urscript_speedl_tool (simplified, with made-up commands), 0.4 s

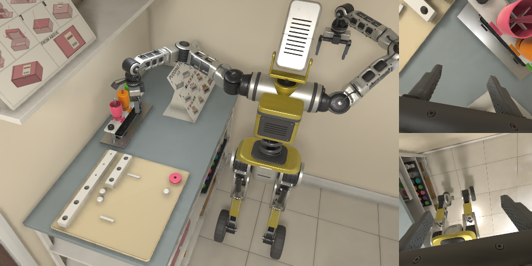R 637 834 1403, 0 100 0, 95 0 -30, 110. L -274 1007 1218, 0 100 1, -21 -1 98, 74. Base. Camera 1250, 1 70 72, 100 -2 0

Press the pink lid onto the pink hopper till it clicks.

right: speedl(in_tool([0.000, 0.000, 0.000, 0.00, 0.00, 0.00]), a=5)
right: rq_move(0)
left: speedl(in_tool([-0.086, -0.196, 0.097, 0.00, 0.00, -0.01]), a=5)
left: rq_move(82)
set_base([0.000, 0.000, 0.000])
